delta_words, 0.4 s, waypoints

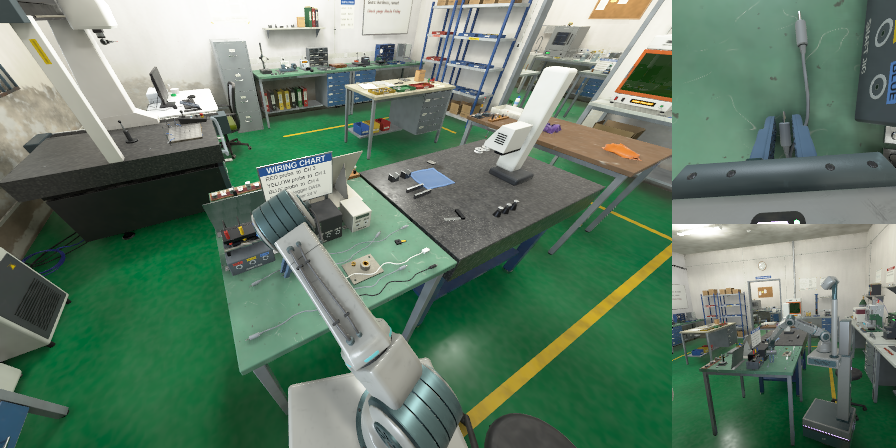R -195 733 536, -32 92 -25, -61 0 79, 19. Base. Head -10 42. Camera 748, 0 67 74, 100 0 0

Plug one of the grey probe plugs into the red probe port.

R right 10 down 3 away 7 tipaway 0 B500500500
